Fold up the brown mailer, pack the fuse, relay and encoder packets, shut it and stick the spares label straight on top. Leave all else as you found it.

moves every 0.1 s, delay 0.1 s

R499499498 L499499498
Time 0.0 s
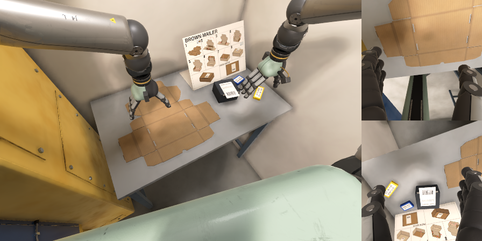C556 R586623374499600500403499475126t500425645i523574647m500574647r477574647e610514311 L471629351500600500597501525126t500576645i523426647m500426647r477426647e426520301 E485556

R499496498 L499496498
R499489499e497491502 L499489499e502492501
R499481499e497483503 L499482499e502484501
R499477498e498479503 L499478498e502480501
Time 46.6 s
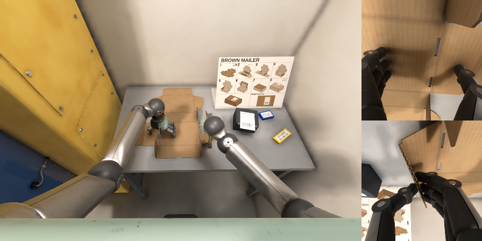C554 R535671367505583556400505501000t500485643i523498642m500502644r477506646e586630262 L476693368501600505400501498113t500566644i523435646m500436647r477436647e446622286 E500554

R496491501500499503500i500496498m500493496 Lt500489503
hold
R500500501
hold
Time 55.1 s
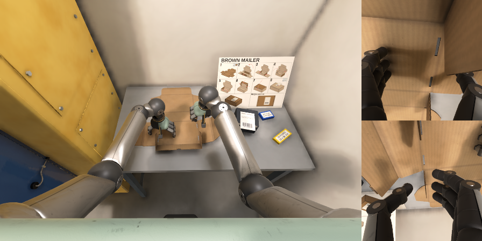C554 R527667383498595531400499498032t500475645i523526647m500525646r477526647e558627278 L476693368501600505400501497113t500566645i523436647m500436647r477436647e447622286 E500554

R499516544494500499500i500499500 Lt500485503
R499524535495500500500
R500531525497500500500 Li500520503
R500530514
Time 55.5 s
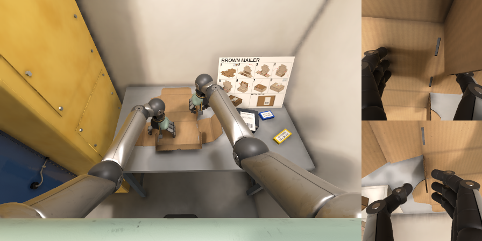C554 R526675400500598522400500498033t500474645i523525647m500525646r477524647e553610299 L476693368501600505400501497113t500566645i523436647m500436647r477436647e447622285 E500554

R500524507
R500515502
Lt500486503
R500502499
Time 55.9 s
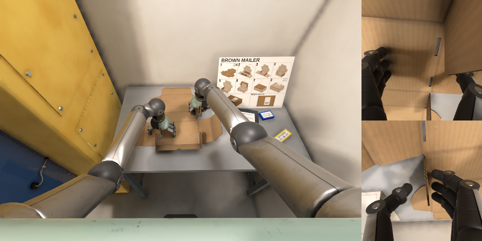C554 R526683403500598522400500498033t500474645i523525647m500525646r477524647e550601307 L476693368501600505400501497113t500566645i523436647m500436647r477436647e447622285 E500554

R500501499
Lt500486502i500520503
hold
hold
R500499499
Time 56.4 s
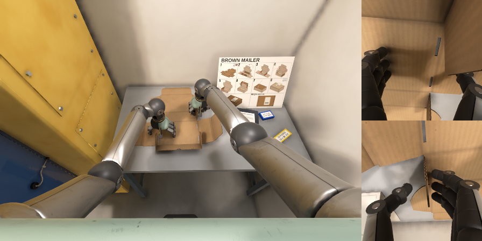C554 R526684403500598522400500498033t500474645i523525647m500525646r477524647e550601307 L476693368501600505400501497113t500566645i523436647m500436647r477436647e447622285 E500554

hold
R500500499
hold
Lt500486503
R498500501
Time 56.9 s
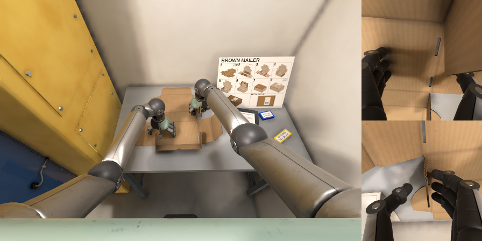C554 R526684402500598522400500498033t500474645i523525647m500525646r477524647e551602306 L476693368501600505400501497113t500566645i523436647m500436647r477436647e447622285 E500554

R495500502500498500500
R494500503
R496500502500499500500
hold
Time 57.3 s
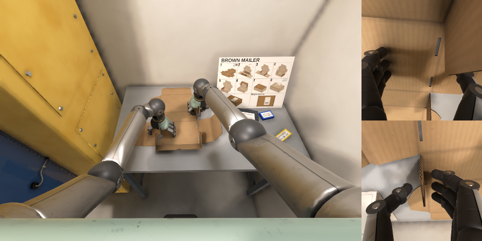C554 R524684403499598522400500496033t500474645i523525647m500525646r477524647e549599308 L476693368501600505400501497113t500566645i523436647m500436647r477436647e447622285 E500554

hold
Rt500504500m500495500
Rt500516498m500489498
Rt500522493m500487496
Rt500521492m500487496
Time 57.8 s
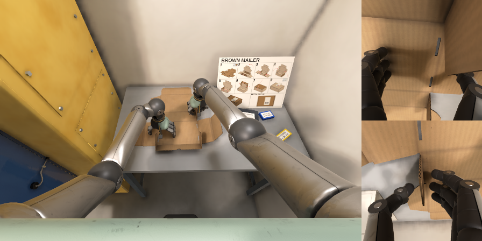C554 R524684403499598522400500496020t500481644i523525647m500519646r477524647e549599308 L476693368501600505400501497113t500566645i523436647m500436647r477436647e447622285 E500554

Rt500520491m500487495
Rt500518491m500488494
Rt500516492m500488494
Rt500516491 Li500521503
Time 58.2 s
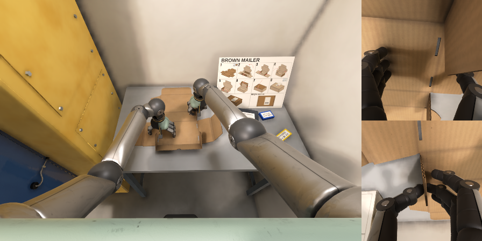C554 R524684403499598522400500496000t500497638i523525647m500512643r477524647e549599308 L476693368501600505400501497113t500566645i523436647m500436647r477436647e447622285 E500554

Rt500516491
Rm500485494
Rm500484493
Rm500483493
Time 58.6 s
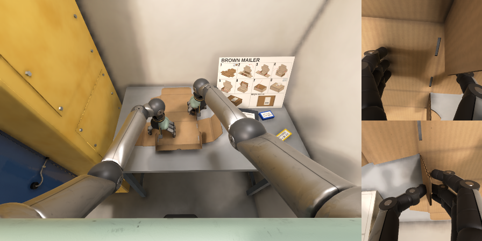C554 R524684403499598522400500496000t500501638i523525647m500515644r477524647e549599308 L476693368501600505400501497113t500566645i523436647m500436647r477436647e447622285 E500554

Lt500486503
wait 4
R501497498503500500500
R500494494506500500500
R500493491509500500500
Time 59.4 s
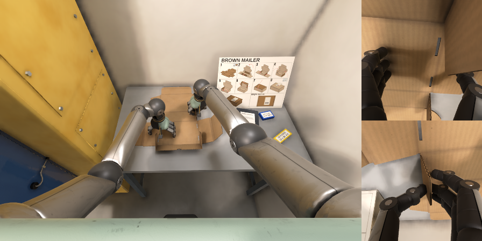C554 R524683403499597525400500496000t500501638i523525647m500515644r477524647e550602306 L476693368501600505400501497113t500566645i523436647m500436647r477436647e447622285 E500554

R499493490510499500500
R499494489510499500500e512527471
R499495487509500501500e512524472 Li500520503
R498497483505499502500
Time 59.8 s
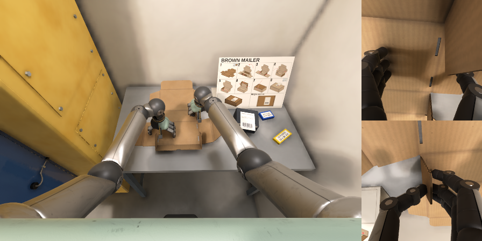C554 R524681398499592539400500496000t500501638i523525647m500516644r477524647e557617293 L476693368501600505400501498113t500566645i523436647m500436647r477436647e447622285 E500554

R498499481502498503500
R500502480500497505500
R500505479499497506500
R500508478498497506500
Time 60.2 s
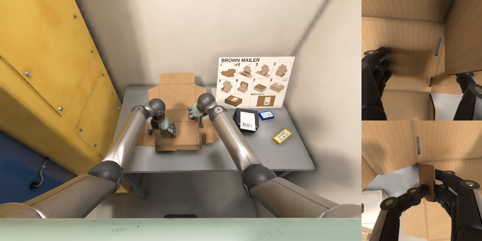C554 R525680392492590543400494493000t500503637i523525647m500516645r477524647e561624283 L476693368501600505400501498113t500566645i523436646m500436647r477436647e447622285 E500554

R500511478498497505500
R501514480498497505500
R501516482498497505500
R500516485499498504500
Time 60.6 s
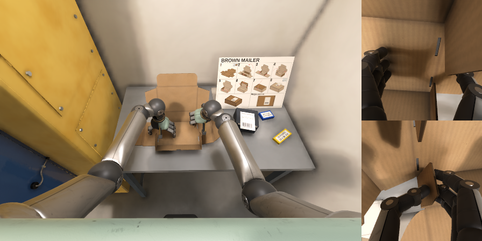C554 R525683384482589542402486489000t500505635i523525647m500517645r477524647e560629274 L476693368501600505400501498113t500566645i523436646m500436647r477436647e447622286 E500554

R499515488
R498511492498499500500
R498507496
hold
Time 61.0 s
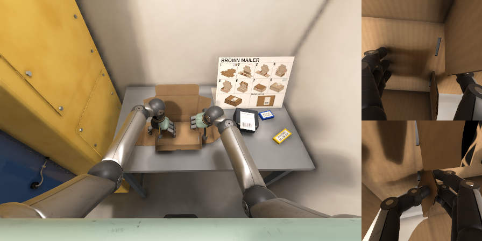C554 R525686380479589542402483488000t500505635i523526647m500518645r477524647e560631270 L476693368501600505400501498113t500566645i523436646m500436647r477436647e446622286 E500554

R498505498
L498512495
L499499496
L500483496
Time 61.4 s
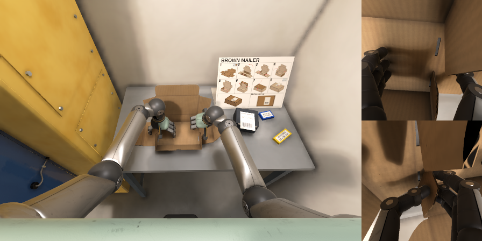C554 R525686380479589541402483488000t500505635i523526647m500518645r477524647e560631270 L476693368501600505400501498111t500564646i523438647m500436647r477436647e446622286 E500554

L501465499t500494501i500513502
L501453499502501500500t500507499i500491499
L498456492507502498500t500510498i500483498
L495464485512502496500t500510497i500483497
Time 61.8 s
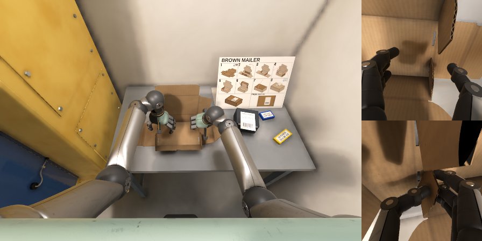C554 R526686379479589541402483488000t500505635i523527647m500518645r477524647e560631268 L477678366501600508400501499104t500558647i523450649m500436647r477436647e453623282 E500554

L491476481515501495500t500506498
L490485481516501494500
L490490481516502494500
L489491481516502494500i500499500
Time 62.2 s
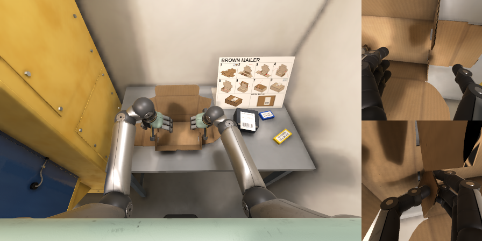C554 R526686379479589541402483488000t500505635i523526647m500518645r477524647e560631268 L473668359510595530400509502111t500565645i523437647m500436647r477436647e455631265 E500554

L490492481516502493500
L491492482515502494500
L495495488510502496500
L499498495
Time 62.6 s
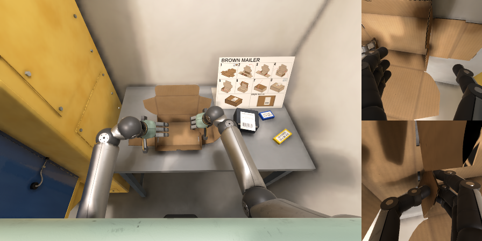C554 R526686380479589541402483488000t500505635i523526647m500518645r477524647e560631269 L470664352518585550402516508112t500565645i523436647m500436647r477436647e438636247 E500554

hold
hold
hold
hold
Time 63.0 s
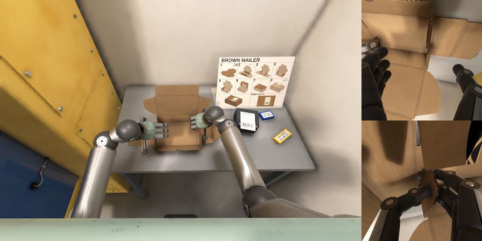C554 R525686379479589541402483488000t500506634i523526647m500518645r477524647e560631269 L470664352519584551402517509112t500565645i523436647m500436647r477436647e434636245 E500554

hold
L499501499
hold
hold
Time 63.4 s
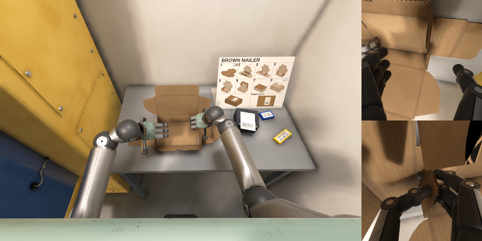C554 R526686379479589541402483488000t500506635i523526647m500518645r477524647e560631269 L470664352519584551402517509112t500565645i523436647m500436647r477436647e434636245 E500554

hold
Li500512502m500512502r500512502
Li500515502m500515502r500515502
Li500515502m500515502r500515502
Li500515501m500515501r500515501
Li500515500m500515500r500515500
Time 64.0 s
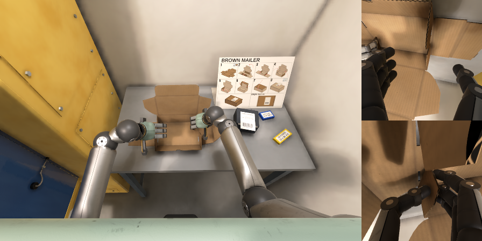C554 R526686379479589541402483488000t500506635i523526647m500518645r477524647e560631269 L470664352519584551402517509100t500566645i523448649m500449649r477448649e434636245 E500554

Li500515500m500515500r500515500
Li500514499m500514499r500514499
Lt500501500i500514498m500514498r500514498
Li500514498m500514498r500514498
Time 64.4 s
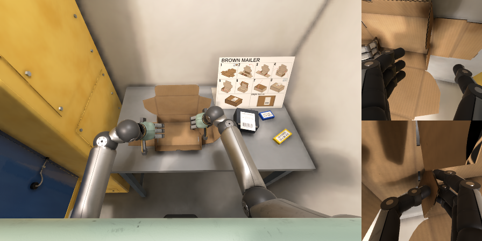C554 R526686379479589541402483488000t500506635i523526647m500518645r477524647e560631269 L470664352519584551402517509084t500566645i523465649m500465649r477465649e434636245 E500554

Lt500502500i500514497m500514497r500514497
Lt500502500i500514496m500514496r500514496
Li500513496m500513496r500513496
L500500500i500513495m500513495r500513495
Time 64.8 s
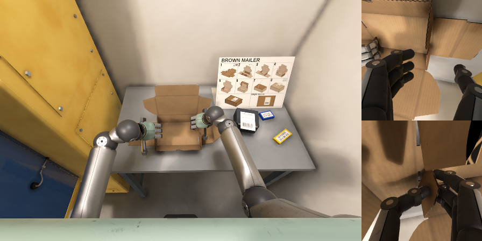C554 R526686379479589541402483488000t500506635i523526647m500518645r477524647e560631269 L470664352519584551402517509069t500568645i523481646m500481646r477481646e434636245 E500554

L500504499503500499500i500513495m500513495r500513495
L499510496506501498500i500512494m500512494r500512494
L498513494507502498500i500512494m500512494r500512494
L498512495508502498500i500511494m500511494r500511494e463490486
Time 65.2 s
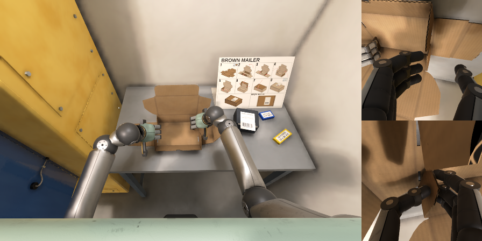C554 R525686379479589541402482488000t500506634i523526647m500518645r477524647e560631269 L470667352521581554402518510055t500569645i523496640m500496640r477496640e425635242 E500554

L499512496508501498500i500509495m500509495r500509495e470491487
L499512497506501498500e481494490
L499510506498499500500
L500508515489497503500
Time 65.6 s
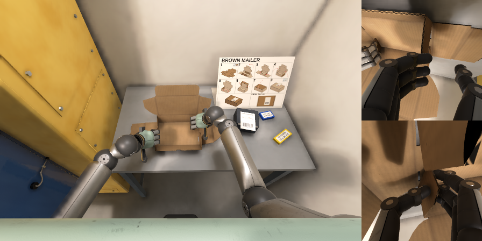C554 R526686380479589541402483488000t500506635i523526647m500518645r477524647e560631269 L470672350524575562403520514045t500569645i523507634m500507634r477507634e413631236 E500554

L501505518485497505500
L501504516484497505500i500501500
L500505514484497505500i500501500
L500506513484498505500
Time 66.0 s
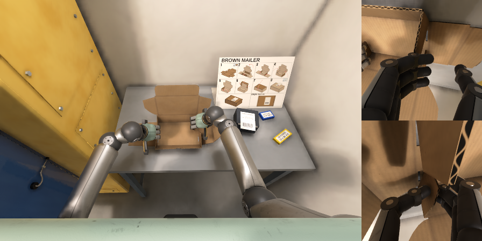C554 R526686380479589541402483488000t500506635i523526647m500518645r477524647e560631269 L469675357517586547402516506044t500569645i523508633m500508633r477508633e426634251 E500554

L500508513484498506500
L501509512484498506500i500498502
L500510511484499506500i500497503
L500511510484499506500i500495504
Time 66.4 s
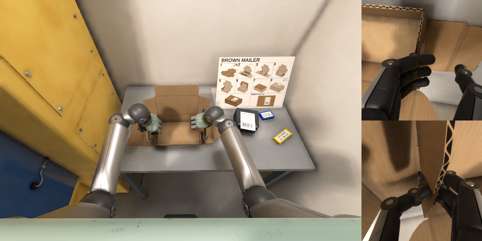C554 R525686380479589541402483488000t500506634i523526647m500518645r477524647e560631269 L469677363509596526400510500044t500569645i523510632m500508633r477508633e445631268 E500554

L499512510485499506500i500494505
L499513508486500506500i500493505
L498511504491500504500i500493504
L498509499497500502500i500495503
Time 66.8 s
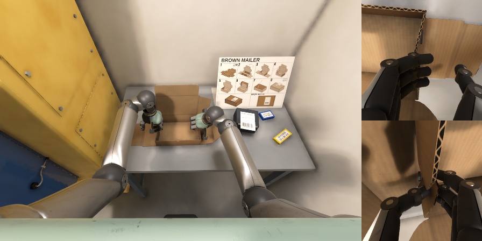C554 R525686379479589541402483488000t500506634i523526647m500518645r477524647e560631268 L469681368502600503400502498044t500569645i523507634m500508633r477508633e450622285 E500554

L498509497i500498500
L498510497i500502498r500498503
Li500505497r500496505
Li500507497r500494506
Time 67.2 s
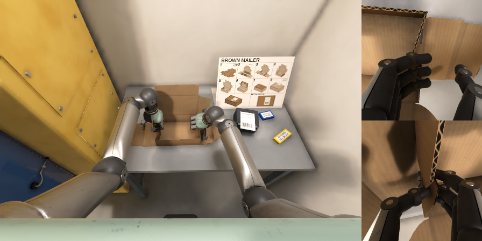C554 R525686380479589541402482488000t500506635i523526647m500518645r477524647e560631269 L469682369500600500400500498044t500569645i523506633m500508633r477511630e450620288 E500554

Li500506499r500492507
Li500502502r500489508
hold
hold
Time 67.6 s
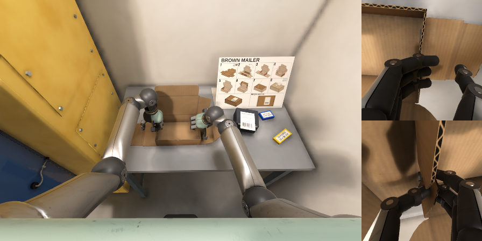C554 R525686380479589541402483488000t500506635i523526647m500518645r477524647e560631269 L469682369500600501400500498044t500569645i523516628m500508633r477511631e450621288 E500554

hold
hold
hold
R499501500t500505497i500499500m500486495
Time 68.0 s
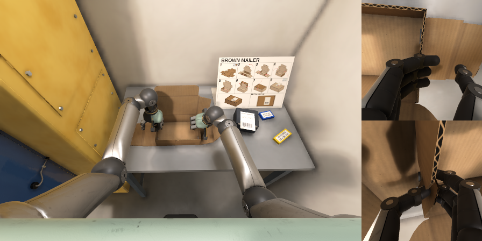C554 R525686380479589541402483488000t500506635i523526647m500518645r477524647e560631269 L469682369500600501400500498044t500569645i523516629m500508633r477508632e449621288 E500554

R500499500t500501499m500497499
R500498500500500500500t500499500i500501500m500501500
R499497500r500501500
R499493496502501497500t500499500i500502500r500502500 Li500492503r500500501
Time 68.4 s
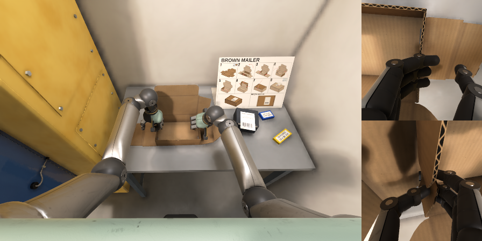C554 R526685380479589541402483488000t500504635i523527647m500520646r477524647e560631269 L469682369500600501400500498044t500569645i523516629m500508633r477509632e449621287 E500554

R499487491504503495500i500502500m500500499
R500480485507505492500t500497500i500504500m500503500r500505500 Lr500499503
R499473480509507491500t500483505i500507500m500508500r500507500 Li500491505r500495505
R501464477509509496500t500470508i500509500m500513501r500510500 Li500489507r500491507
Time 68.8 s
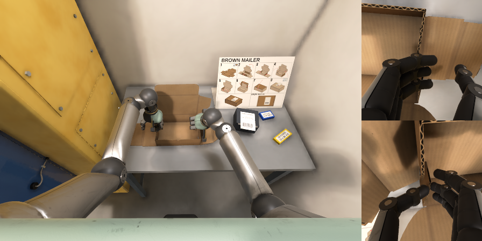C554 R526678375490587549401492493002t500502636i523529647m500522646r477527647e566633264 L469682369500600501400500498044t500569645i523512629m500508633r477514629e450621287 E500554

R504459478508510502500t500470508i500511499m500514501r500512500 Li500489508r500489508
R507462483508510507500t500474506i500508500m500510501r500509500e518501481
R509470488510510511500i500504499m500504500r500504500e513502476
R510476493511511514500t500490501i500500499
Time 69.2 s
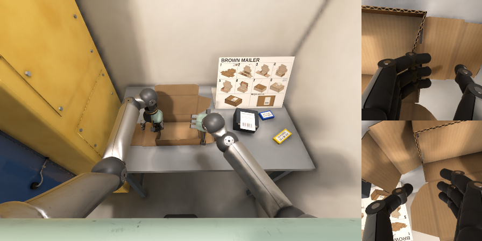C554 R528662366494579561401487507045t500473644i523540647m500535647r477539647e579633257 L469682369500600501400500498044t500569645i523504635m500508633r477510631e449621287 E500554

R512482497511511515500i500498500m500498500r500498500
R513487499511510516500i500497500m500498500r500497500
R514490500510509516500i500497500m500498500r500497500
R515494501507510517500i500497500r500497500
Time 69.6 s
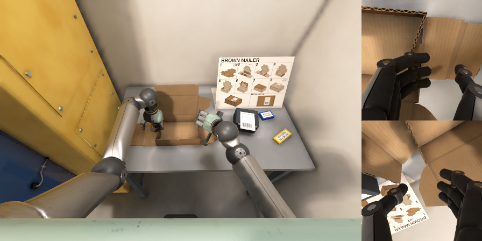C554 R534654365487566574409462518051t500466645i523538647m500534647r477538647e581635244 L469682369500600501400500498044t500569645i523503636m500508633r477510631e449620288 E500554

R515497503505510517500i500497500r500497500
R516500504503509517500i500497500r500497500
R518502505501509518500i500497500
R517504505498509518500r500498500
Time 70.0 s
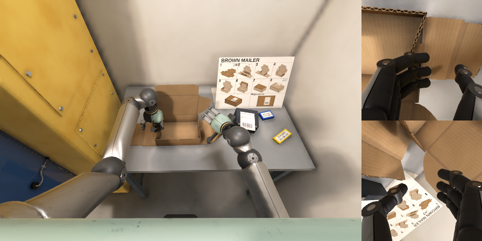C554 R542653367482557580426438527051t500466645i523535647m500534647r477535647e575636234 L469682369500600501400500498044t500569645i523502636m500508633r477509631e449620288 E500554

R517505505496509517500
R518507506493509516500
R517509506491509516500
R517511506490510516500
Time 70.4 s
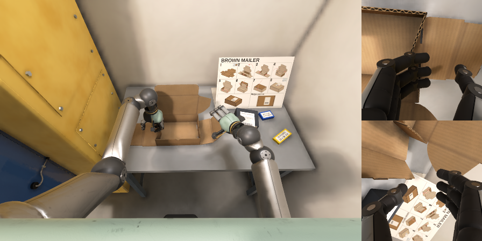C554 R550656369478558579449425541051t500466645i523534647m500534647r477533647e570637235 L469682369500600501400500498044t500569645i523502636m500508633r477509631e449620288 E500554

R516513505488510515500
R515515504485511515500
R515517504483513515500
R513520503482515516500
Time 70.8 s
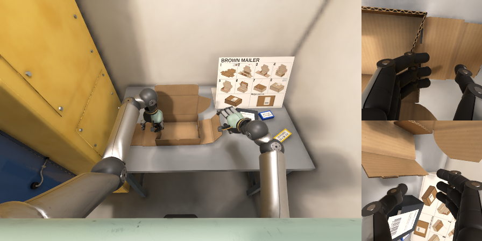C554 R557663371475567570476426563051t500466645i523533647m500534647r477533647e565637244 L469682369500600501400500498044t500569645i523502636m500508633r477509631e449621288 E500554

R511522502481516517500
R507529501484518519500
R502534501489519520500
R493530499493514515500 Li500508496r500498503
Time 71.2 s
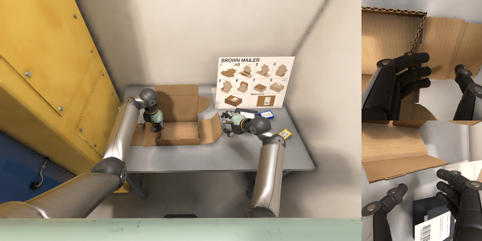C554 R561675371471576558514443581051t500466645i523533647m500534647r477533647e558635255 L469682369500600501400500498044t500569645i523502636m500508633r477510631e449621287 E500554

R486522499496508508500 Li500509494r500498504
R481513499499504503500 Li500510494
R482506499 Li500508495r500495505
R488501499 Li500504499r500491507
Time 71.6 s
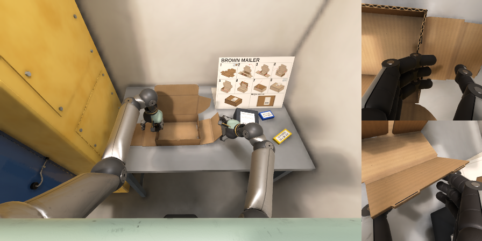C554 R555684371468575558529450581051t500466645i523533647m500534647r477533647e554635254 L469682369500600501400500498044t500569645i523513629m500508633r477513629e449621287 E500554

Li500497504r500489508
hold
hold
hold
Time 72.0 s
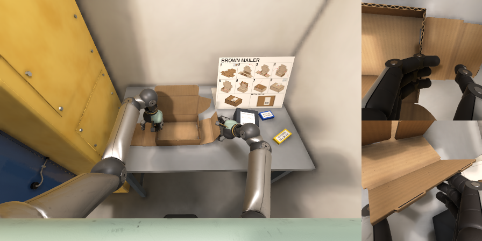C554 R553684371468575558529449581051t500466645i523534647m500534647r477533647e553635253 L469682369500600501400500498044t500569645i523516628m500508633r477510631e449621287 E500554

hold
R499500500 L498509497
R499501500
hold
R499500500
